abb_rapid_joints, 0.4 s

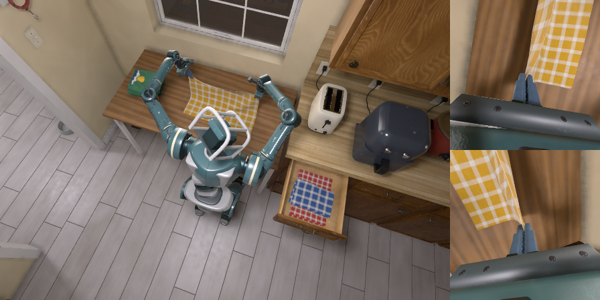R joints 124 18 -125 76 -57 66 -44, 575 -93 1003, 22 10 -97, 98 -1 22, 2. L joints 109 55 -103 63 -61 83 -85, 574 375 1005, 20 -38 -90, -98 0 -22, 2. Torso joints 316. Base. Camera -431 -198 2278, 40 13 -91, 34 -94 2
T_ROB_R: MoveAbsJ [124.3,17.7,-125.1,75.9,-57.5,65.9,-44.4], vmax, fine, tool0;
T_ROB_R: g_MoveTo 1.9;
T_ROB_L: MoveAbsJ [108.9,55.0,-102.7,62.7,-60.8,82.8,-85.4], vmax, fine, tool0;
T_ROB_L: g_MoveTo 1.9;
Set_torso [316.2];
Set_base [0.0,0.0,0.0];

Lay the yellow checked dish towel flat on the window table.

T_ROB_R: MoveAbsJ [119.4,15.3,-125.5,69.6,-59.2,63.8,-47.0], vmax, fine, tool0;
T_ROB_R: g_MoveTo 0.0;
T_ROB_L: MoveAbsJ [104.1,50.3,-101.9,54.7,-60.1,79.8,-90.1], vmax, fine, tool0;
T_ROB_L: g_MoveTo 0.3;
Set_base [-0.1,0.0,0.0];
